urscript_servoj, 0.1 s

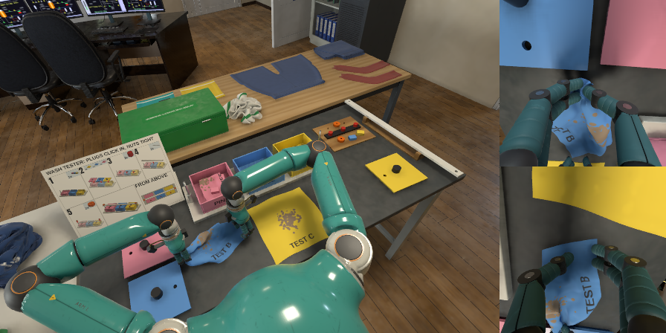R joints 122 52 -74 120 100 -89 -104, 399 -42 33, -1 1 -100, -95 -32 0, 26, tips 0 -22 145, 12 21 147, -12 21 147. L joints 130 79 -89 131 -76 80 79, 398 173 36, 0 0 -100, 100 1 0, 0, tips 0 9 144, 12 -7 145, -12 -9 145. Torso joints 337. Base. Camera -85 67 850, 66 -24 -71, -42 -90 -9
servoj([2.1243, 0.9126, -1.2937, 2.0970, 1.7381, -1.5457, -1.8070]) # right
rq_move(203) # right
set_thumb([0.000, -0.022, 0.145]) # right
set_index([0.012, 0.021, 0.147]) # right
set_middle([-0.012, 0.021, 0.147]) # right
servoj([2.2650, 1.3720, -1.5470, 2.2863, -1.3295, 1.3960, 1.3822]) # left
rq_move(255) # left
set_thumb([0.000, 0.009, 0.144]) # left
set_index([0.012, -0.007, 0.145]) # left
set_middle([-0.012, -0.009, 0.145]) # left
set_torso([0.337])
set_base([0.000, 0.000, 0.0000])

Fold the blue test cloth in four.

servoj([2.1119, 0.9096, -1.3015, 2.1010, 1.7207, -1.5373, -1.8044]) # right
rq_move(202) # right
set_thumb([0.000, -0.022, 0.146]) # right
rq_move(254) # left
set_thumb([0.000, 0.002, 0.141]) # left
set_index([0.012, -0.003, 0.143]) # left
set_middle([-0.012, -0.005, 0.144]) # left
